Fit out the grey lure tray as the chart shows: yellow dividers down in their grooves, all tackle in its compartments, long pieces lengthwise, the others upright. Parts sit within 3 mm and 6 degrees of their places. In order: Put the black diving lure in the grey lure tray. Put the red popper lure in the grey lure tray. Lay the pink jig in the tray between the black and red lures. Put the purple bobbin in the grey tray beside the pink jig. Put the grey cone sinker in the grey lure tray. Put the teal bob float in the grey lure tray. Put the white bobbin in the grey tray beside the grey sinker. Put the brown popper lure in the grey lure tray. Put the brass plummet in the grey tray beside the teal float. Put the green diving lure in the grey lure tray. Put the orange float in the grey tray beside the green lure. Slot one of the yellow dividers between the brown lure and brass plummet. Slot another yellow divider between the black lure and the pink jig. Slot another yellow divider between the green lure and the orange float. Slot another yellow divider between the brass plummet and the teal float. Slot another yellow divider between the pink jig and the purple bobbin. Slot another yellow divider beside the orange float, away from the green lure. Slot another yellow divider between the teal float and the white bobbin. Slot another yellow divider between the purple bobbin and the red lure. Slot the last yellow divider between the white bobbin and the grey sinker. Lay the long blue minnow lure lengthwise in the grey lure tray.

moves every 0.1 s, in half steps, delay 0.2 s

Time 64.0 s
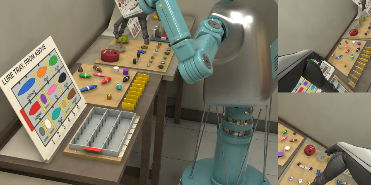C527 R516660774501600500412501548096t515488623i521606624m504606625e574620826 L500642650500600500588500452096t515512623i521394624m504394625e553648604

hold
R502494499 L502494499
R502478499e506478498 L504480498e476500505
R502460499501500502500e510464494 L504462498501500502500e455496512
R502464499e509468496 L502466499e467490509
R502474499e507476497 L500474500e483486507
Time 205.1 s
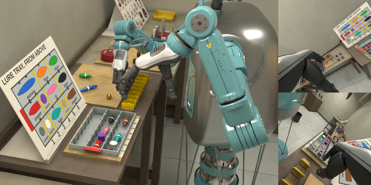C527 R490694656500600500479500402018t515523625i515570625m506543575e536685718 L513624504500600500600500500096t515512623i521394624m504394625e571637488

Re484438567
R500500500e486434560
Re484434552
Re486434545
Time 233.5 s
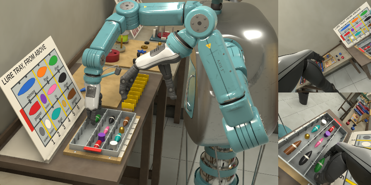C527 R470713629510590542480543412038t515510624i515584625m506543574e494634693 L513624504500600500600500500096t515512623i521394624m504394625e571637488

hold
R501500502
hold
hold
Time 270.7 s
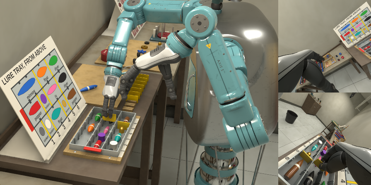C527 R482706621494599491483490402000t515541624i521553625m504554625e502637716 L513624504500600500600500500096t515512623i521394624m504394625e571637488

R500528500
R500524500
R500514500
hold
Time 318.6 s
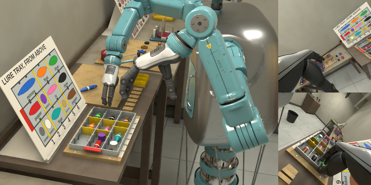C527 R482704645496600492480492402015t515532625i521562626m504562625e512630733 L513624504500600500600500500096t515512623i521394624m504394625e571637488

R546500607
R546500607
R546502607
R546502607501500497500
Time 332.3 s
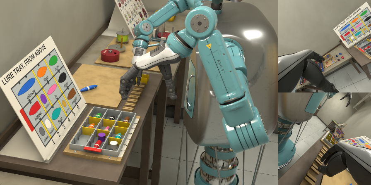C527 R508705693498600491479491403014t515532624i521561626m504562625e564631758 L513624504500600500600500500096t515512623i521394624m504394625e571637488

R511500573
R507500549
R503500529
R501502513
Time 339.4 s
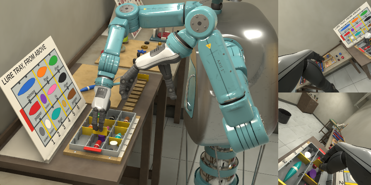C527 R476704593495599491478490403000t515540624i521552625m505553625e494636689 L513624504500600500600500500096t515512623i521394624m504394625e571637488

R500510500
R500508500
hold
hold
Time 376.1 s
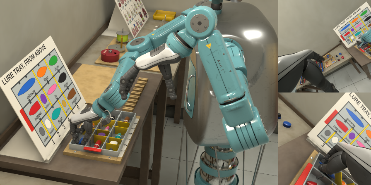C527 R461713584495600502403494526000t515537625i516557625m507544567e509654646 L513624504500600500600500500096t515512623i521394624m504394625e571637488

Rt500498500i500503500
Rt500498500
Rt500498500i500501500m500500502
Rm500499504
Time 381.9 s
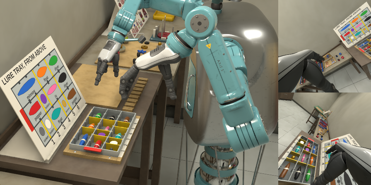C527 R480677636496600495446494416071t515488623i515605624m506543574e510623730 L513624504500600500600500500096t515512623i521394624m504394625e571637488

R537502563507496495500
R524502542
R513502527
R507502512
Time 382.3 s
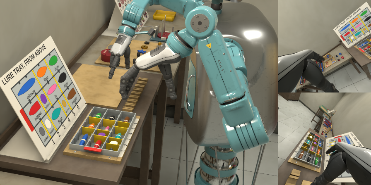C527 R490677653499600500449499414071t515488623i515605624m506543574e524623743 L513624504500600500600500500096t515512623i521394624m504394625e571637488

hold
hold
hold
hold
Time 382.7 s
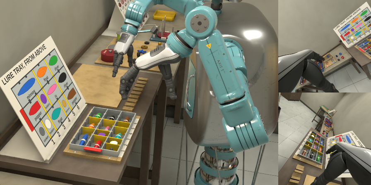C527 R492677657500600500450500414071t515488623i515605624m506543574e527623746 L513624504500600500600500500096t515512623i521394624m504394625e571637488

hold
hold
R498498501
hold
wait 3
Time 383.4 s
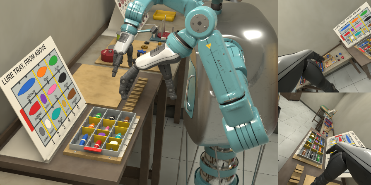C527 R491677657500600500450500414071t515488623i515605624m506543574e527623746 L513624504500600500600500500096t515512623i521394624m504394625e571637488

hold
hold
hold
hold
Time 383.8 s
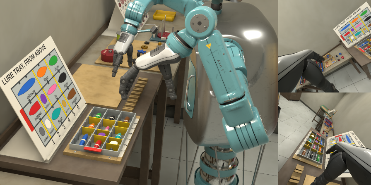C527 R491677657500600500450500414071t515488623i515605624m506543574e527623746 L513624504500600500600500500096t515512623i521394624m504394625e571637488

hold
hold
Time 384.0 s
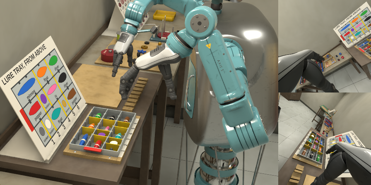C527 R491677657500600500450500414071t515488623i515605624m506543574e527623746 L513624504500600500600500500096t515512623i521394624m504394625e571637488

hold
hold
hold
hold
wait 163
done
